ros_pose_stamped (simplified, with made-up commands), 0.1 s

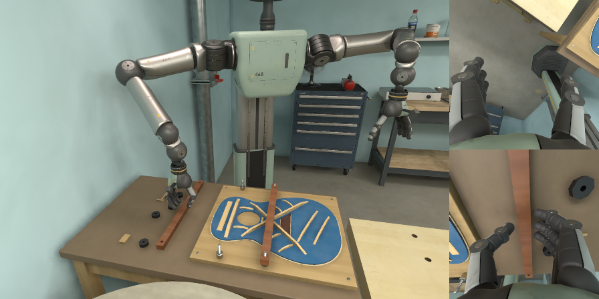R 326 -423 44, 1 0 -100, -41 -91 0, 34, tips 0 -27 145, 23 25 147, 0 25 147, -23 25 147. L 371 414 276, -1 1 -100, 0 -100 -1, 126, tips 0 76 145, 23 -74 147, 0 -74 147, -23 -74 147. Base. Camera 1226 -391 670, -90 15 -41, 17 98 -3
right_pose: {position: {x: 0.3256, y: -0.4228, z: 0.0443}, orientation: {x: -0.978, y: 0.208, z: -0.003, w: 0.000}}
right_gripper: {position: 0.0339}
right_thumb: {thumb_x: 0.0000, thumb_y: -0.0266, thumb_z: 0.1450}
right_index: {index_x: 0.0230, index_y: 0.0253, index_z: 0.1468}
right_middle: {middle_x: 0.0000, middle_y: 0.0250, middle_z: 0.1466}
right_ring: {ring_x: -0.0230, ring_y: 0.0248, ring_z: 0.1468}
left_pose: {position: {x: 0.3708, y: 0.4136, z: 0.2761}, orientation: {x: -1.000, y: 0.000, z: 0.004, w: 0.003}}
left_gripper: {position: 0.1261}
left_thumb: {thumb_x: 0.0000, thumb_y: 0.0757, thumb_z: 0.1449}
left_index: {index_x: 0.0230, index_y: -0.0741, index_z: 0.1465}
left_middle: {middle_x: 0.0000, middle_y: -0.0741, middle_z: 0.1465}
left_ring: {ring_x: -0.0230, ring_y: -0.0741, ring_z: 0.1465}
base: {forward: 0.0000, left: 0.0000, turn_left: 0.000}

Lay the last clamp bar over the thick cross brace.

right_pose: {position: {x: 0.3252, y: -0.4230, z: 0.0350}, orientation: {x: -0.978, y: 0.208, z: -0.003, w: 0.000}}
right_gripper: {position: 0.0337}
right_thumb: {thumb_x: 0.0000, thumb_y: -0.0263, thumb_z: 0.1455}
right_index: {index_x: 0.0230, index_y: 0.0254, index_z: 0.1462}
right_middle: {middle_x: 0.0000, middle_y: 0.0245, middle_z: 0.1462}
right_ring: {ring_x: -0.0230, ring_y: 0.0244, ring_z: 0.1464}
left_pose: {position: {x: 0.3707, y: 0.4135, z: 0.2761}, orientation: {x: -1.000, y: 0.000, z: 0.004, w: 0.003}}
base: {forward: 0.0001, left: 0.0001, turn_left: 0.000}
